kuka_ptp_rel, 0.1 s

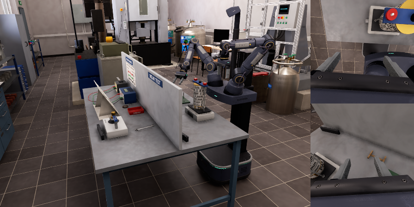R joints 60 32 60 132 16 -10 105, 469 -157 250, 67 47 -57, 57 -82 0, 59. L joints -28 -19 -13 117 -23 87 -163, 260 261 395, 1 0 -100, -2 -100 0, 110. Torso joints 578. Base. Camera 1308 1755 848, -29 -89 -36, -95 32 -4

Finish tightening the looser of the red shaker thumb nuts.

L: PTP_REL {A1 0.01, A2 -0.18, A3 0.05, A4 0.01, A5 -0.01, A6 0.16, A7 -0.02}
